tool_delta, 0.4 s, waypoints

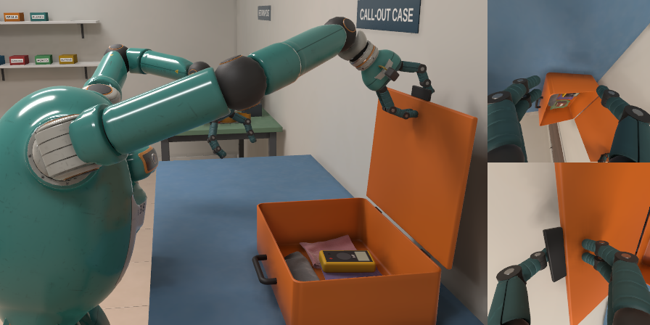R 379 192 1168, 78 61 11, -61 79 -8, 42, tips 0 -32 145, 12 28 146, -12 28 146. L -23 374 1514, 45 85 -28, 85 -31 42, 86, tips 0 52 145, 12 -50 146, -12 -51 147. Base. Camera 1419, 0 27 96, 100 1 0

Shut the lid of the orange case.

R501528462499500500503t500500501i500504501m500503501 L500500500500500499501t500500500i500500500m500500500 B500500500
